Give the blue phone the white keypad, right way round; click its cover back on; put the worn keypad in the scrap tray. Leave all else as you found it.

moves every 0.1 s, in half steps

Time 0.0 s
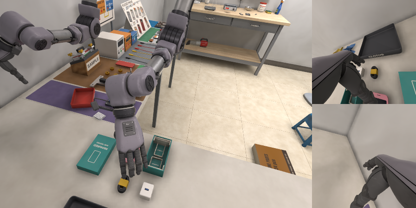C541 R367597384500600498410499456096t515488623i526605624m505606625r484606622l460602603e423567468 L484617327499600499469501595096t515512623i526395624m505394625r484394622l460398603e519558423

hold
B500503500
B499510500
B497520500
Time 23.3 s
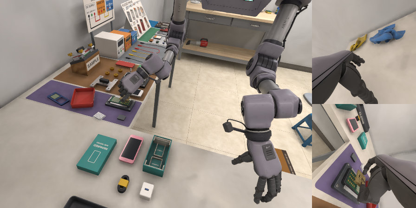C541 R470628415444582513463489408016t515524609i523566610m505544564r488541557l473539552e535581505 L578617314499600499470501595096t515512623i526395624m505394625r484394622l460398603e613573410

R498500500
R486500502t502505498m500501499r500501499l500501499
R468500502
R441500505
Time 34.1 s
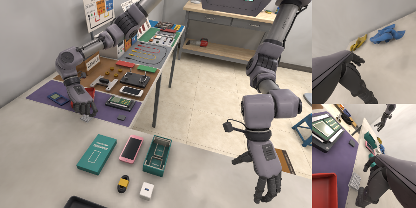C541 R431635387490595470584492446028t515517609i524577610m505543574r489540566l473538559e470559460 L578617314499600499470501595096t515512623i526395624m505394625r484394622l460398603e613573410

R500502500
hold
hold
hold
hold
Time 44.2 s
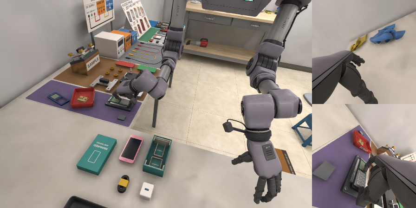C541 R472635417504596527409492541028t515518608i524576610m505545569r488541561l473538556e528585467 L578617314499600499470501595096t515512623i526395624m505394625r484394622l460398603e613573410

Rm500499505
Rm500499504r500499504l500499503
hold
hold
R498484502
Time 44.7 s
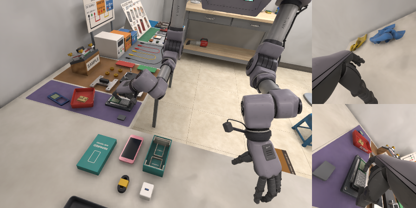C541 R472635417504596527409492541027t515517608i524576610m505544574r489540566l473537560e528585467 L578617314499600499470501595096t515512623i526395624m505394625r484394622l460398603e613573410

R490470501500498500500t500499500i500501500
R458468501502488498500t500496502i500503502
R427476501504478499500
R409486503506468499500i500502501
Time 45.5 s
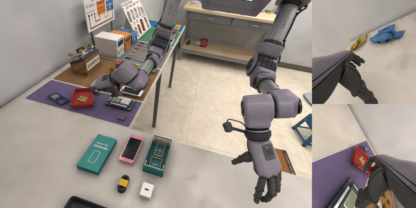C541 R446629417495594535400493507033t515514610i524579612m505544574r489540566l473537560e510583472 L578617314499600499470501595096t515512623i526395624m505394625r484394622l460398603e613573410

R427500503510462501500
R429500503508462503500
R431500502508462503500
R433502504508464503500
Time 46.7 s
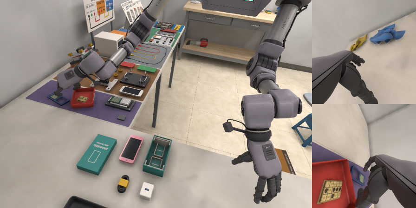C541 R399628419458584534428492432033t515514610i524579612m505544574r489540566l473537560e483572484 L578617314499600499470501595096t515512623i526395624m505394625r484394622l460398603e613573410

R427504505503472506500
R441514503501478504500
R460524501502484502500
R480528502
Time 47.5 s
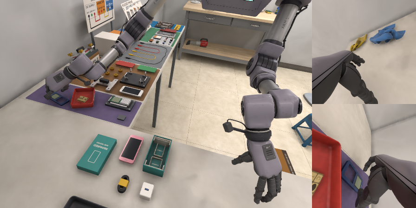C541 R385634420450582528441492420033t515514610i524579612m505544574r489540566l473537560e478569479 L579617314499600499470501595096t515512623i526395624m505394625r484394622l460398603e613573410

hold
hold
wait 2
R502510500
R502520498
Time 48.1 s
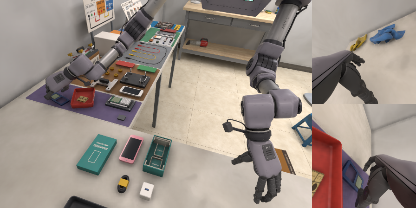C541 R385635420450582528441492420033t515514610i524579612m505544574r489540566l473537560e478569478 L578617314499600499470501595096t515512623i526395624m505394625r484394622l460398603e613573410

R502522498
R502520498
R500516500498500502500
R500516500
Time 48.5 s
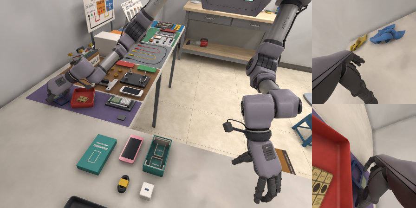C541 R386639419450582528441491420033t515514610i524579612m505544574r489540566l473537560e479570475 L578617314499600499470501595096t515512623i526395624m505394625r484394622l460398603e613573410

hold
hold
Rt501500500
Rt501504498i500496498
Rt501505498i500495498
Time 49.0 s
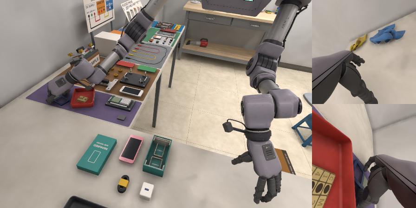C541 R386640419450582528441491420032t515514610i524578611m505544574r489540566l473537560e479570474 L578617314499600499470501595096t515512623i526395624m505394625r484394622l460398603e613573410

Rt500505499
Rt500500501i500501500
Rt500503500i500497499m500500498r500500499l500500498
Rm500500497r500500497
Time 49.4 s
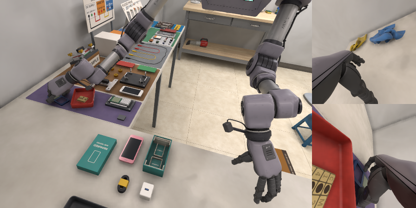C541 R386640419450582528441491420028t515517609i524576610m505544574r489540566l473537559e479570474 L578617314499600499470501595096t515512623i526395624m505394625r484394622l460398603e613573410

R500498500t501504499m500500497l500500498
R500494500t501505499i500495499m500500497r500500497l500501498
R500488500r500501498
R500480500t501505499i500495499m500500498l500501498
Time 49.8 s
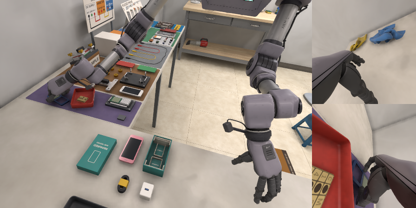C541 R386639419450582527441491420026t515518609i523575610m505544570r489540562l473538556e479570475 L579617314499600499470501595096t515512623i526395624m505394625r484394622l460398603e613573410

R498476502t501506498i500494498m500500498r500501499
R500474502t501507498i500493498m500500498r500500498l500500498
R500480500i499492498m500500498r500500498
R500490500t500508498m500500498r500501498l500501498
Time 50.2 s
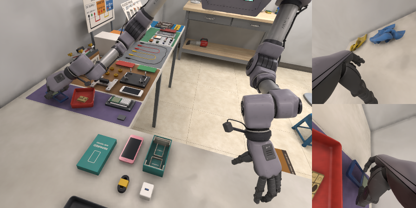C541 R386634419450582528441491420026t515518609i523575610m505544567r488541560l473538554e478569479 L578617314499600499470501595096t515512623i526395624m505394625r484394622l460398603e613573410

Rt500509498i499491497r500501498
Rt501510498i499490497m500501498l500501498
hold
R502492498t502511497i499488496m500501498r500501498
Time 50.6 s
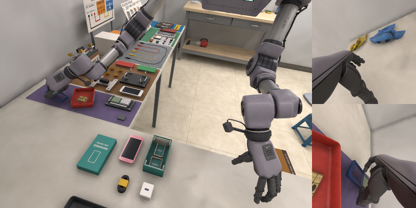C541 R386634419450582528441491420027t514518609i523575610m505545565r488542558l472540552e478569479 L579617314499600499470501595096t515512623i526395624m505394625r484394622l460398603e613573410

R508478499
R528472499
R563476500500496498500
R595488500500492498500
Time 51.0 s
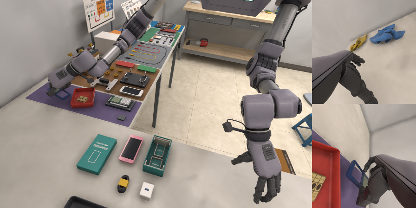C541 R392629419450582527442491419027t514518609i523575610m505545564r488543556l472540552e479569487 L578617314499600499470501595096t515512623i526395624m505394625r484394622l460398603e613573410

R609496499498490498500
R611500500498490498500m500500499l500501499
R613500500498488498500
R613502500499486496500
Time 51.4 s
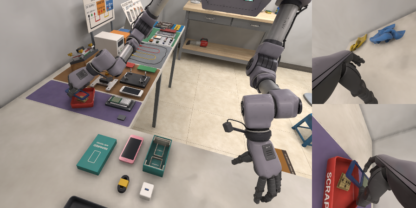C541 R415628419449583522448490415027t514518609i523575610m505545563r488543556l472540551e488572500 L578617314499600499470501595096t515512623i526395624m505394625r484394622l460398603e613573410

R613502498499486496500
R613502498498486498500
R613502498498488498500
R607502499499488496500
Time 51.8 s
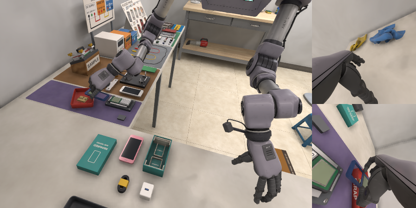C541 R438628418448584516456490411027t514518609i523575610m505545563r488543556l472541551e502576507 L579617314500600499470501595096t515512623i526395624m505394625r484394622l460398603e613573410

R597502498499490496500
R585502498498492498500
R577504499498494498500
R561508499498494498500
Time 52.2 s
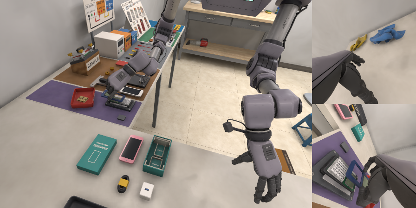C541 R457628418449585512462490408027t514518609i523575610m505545563r488543556l472541551e519579509 L579617314500600499470501595096t515512623i526395624m505394625r484394622l460398603e613573410

R544516499
R528518499500498500500
R512518499t503511497
R502514500
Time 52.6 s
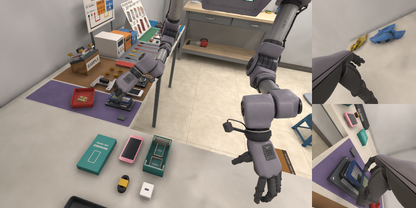C541 R464632418449585511463490408027t515518609i523575610m505545563r488543556l472541551e526580509 L579617314500600499470501595096t515512623i526395624m505394625r484394622l460398603e613573410

hold
hold
R500500498
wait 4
R500504500500500498500
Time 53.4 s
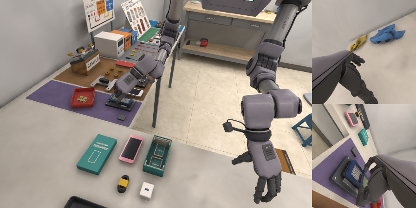C541 R464633418449585511463490408027t515518609i523575610m505545563r488543556l472541551e526580509 L578617314499600499470501595096t515512623i526395624m505394625r484394622l460398603e613573410

R500508500499500496500
R500510500
R500510500
R500508500
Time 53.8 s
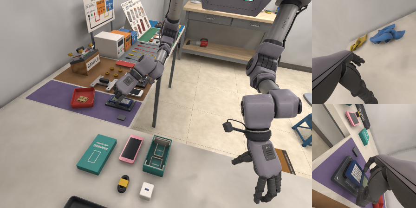C541 R464635418450586510463490408027t515518609i523575610m505545563r488543556l472541551e525580509 L578617314499600499470501595096t515512623i526395624m505394625r484394622l460398603e613573410

R500506500
R502512502
R501518504
R503524508
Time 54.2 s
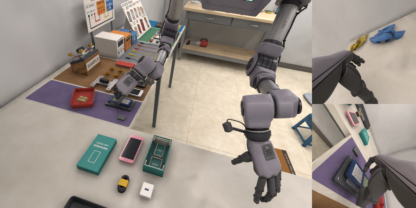C541 R464635417450586510463489408027t514518608i523574610m505545563r488543556l472541551e526580509 L578617314499600499470501595096t515512623i526395624m505394625r484394622l460398603e613573410

R503526508
R503526510t502512499i499489497
hold
R503510506
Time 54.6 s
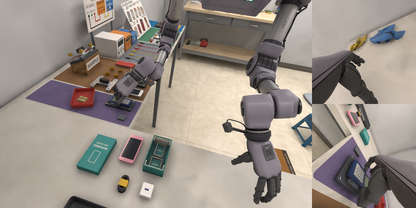C541 R464636417450586509463489408027t513518607i524575609m505545563r488543556l472541551e526580509 L578617314499600499470501595096t515512623i526395624m505394625r484394622l460398603e613573410

R500498504
R500492502
R500490500
R500492500
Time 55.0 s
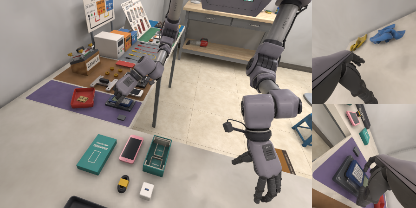C541 R464635418451586510463490408027t514519609i523575610m505545563r488543556l472541551e525580509 L579617314499600499470501595096t515512623i526395624m505394625r484394622l460398603e613573410

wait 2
R498498498
R498500498t500508498i499491497
Rt500503499i500497499
Rt500499500i500501500
hold
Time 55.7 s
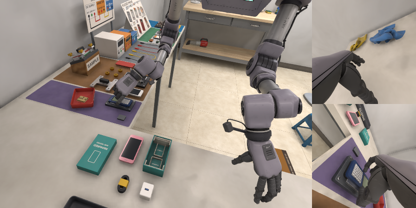C541 R464635417450586510463490408027t514518609i523575610m505545563r488543556l472541551e525580508 L578617314499600499470501595096t515512623i526395624m505394625r484394622l460398603e613573410

Rt500499500i500502500
Rt500499500i500502500
Rt500496501i500504502
Rt500496502i500504503
Rt500496502m500499502r500499501l500499501
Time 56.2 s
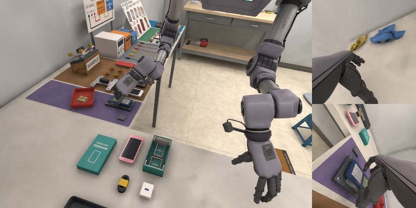C541 R464635417450586510463490408034t514514611i524580613m505545563r488543556l472541551e525580508 L578617314499600499470501595096t515512623i526395624m505394625r484394622l460398603e613573410

Rt501498501m500499505r500499505l500499504
Rt501500500i500499499m500498507r500497506l500499504
Ri500499499m500499507r500498506l500499505
Rm500500505r500499504l500499504
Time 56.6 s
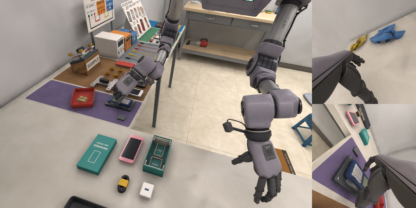C541 R464635417450586510463490408033t515513611i524579612m505543571r489540563l473539556e525580508 L578617314499600499470501595096t515512623i526395624m505394625r484394622l460398603e613573410

Rl500499503
Rm500500502r500500502l500499502
Rm500500501
R500490500
R502474502
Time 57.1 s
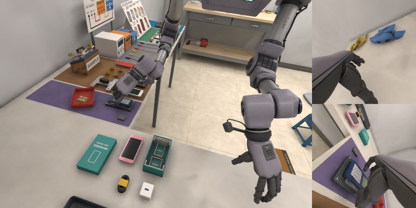C541 R464634417450586510463490408033t515514611i524579612m505543573r489540565l473538559e525580509 L579617314499600499470501595096t515512623i526395624m505394625r484394622l460398603e613573410

R503450504
R507432507502498502500t500498502i500502502m500500501
R520422517503498504500t500495507i500505507
R533420528503500506500t500492511i501508511
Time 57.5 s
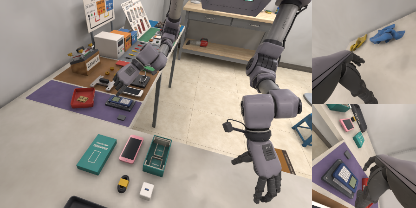C541 R466619420448585511464490407039t515510616i524584618m505543574r489540565l473538559e527579512 L578617314499600499470501595096t515512623i526395624m505394625r484394622l460398603e613573410

R540424537503500506500t500491510i500508510
R540434537505500507500t500490506i501509506
R534444534505500507500t500490503i501510502
R529456528503500504500t500491501i501510500
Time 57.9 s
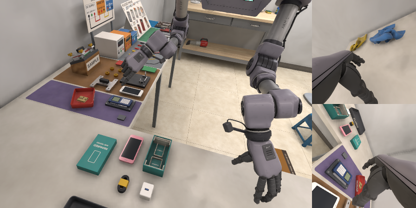C541 R474606427445582513465491407059t515496625i525597626m505543574r489540565l473538559e540576516 L579617314499600499470501595096t515512623i526395624m505394625r484394622l460398603e613573410

R520470519501500504500t500490499i501509499
R511482511t500493498
R505490505
hold
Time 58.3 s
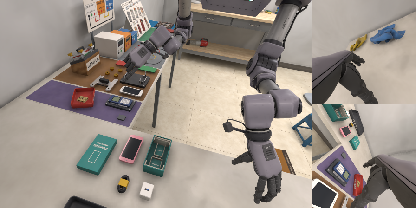C541 R476602430444582513465491407071t515488623i526605625m505543574r489540565l473538559e547574517 L578617314499600499470501595096t515512623i526395624m505394625r484394622l460398603e613573410

hold
hold
hold
hold
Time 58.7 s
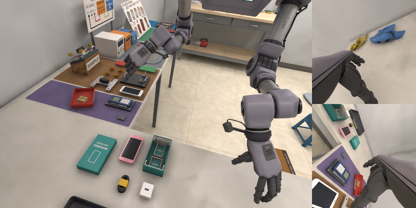C541 R476603430444581513465491407071t515488623i526605625m505543574r489540565l473538559e547574517 L578617314499600499470501595096t515512623i526395624m505394625r484394622l460398603e613573410

hold
hold
hold
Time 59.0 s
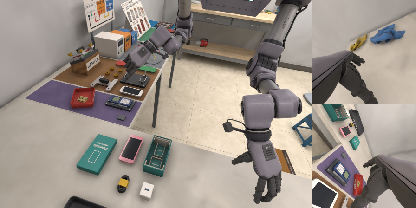C541 R476603430444582513465491407071t515488623i526605625m505543574r489540565l473538559e547575517 L578617314499600499470501595096t515512623i526395624m505394625r484394622l460398603e613573410

hold
hold
hold
hold
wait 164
done
